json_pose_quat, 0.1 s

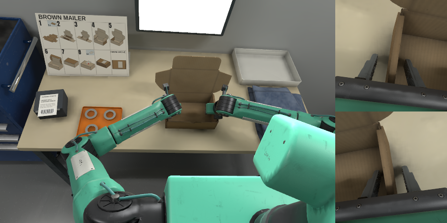R 630 -114 823, 44 0 -90, 0 -100 0, 45. L 626 115 824, 46 1 -89, 0 -100 -1, 55. Base. Camera 36 192 1733, 54 -8 -84, -2 -100 8
{"right": {"position": [0.630, -0.114, 0.823], "rotation": [0.001, 0.974, 0.000, 0.227], "gripper": 0.045}, "left": {"position": [0.626, 0.115, 0.824], "rotation": [0.006, -0.972, 0.003, -0.235], "gripper": 0.055}, "base": [0.000, 0.000, 0.000]}

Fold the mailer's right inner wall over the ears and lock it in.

{"right": {"rotation": [0.002, 0.974, 0.000, 0.229]}, "left": {"position": [0.626, 0.115, 0.822], "rotation": [0.005, -0.972, 0.003, -0.234], "gripper": 0.074}}
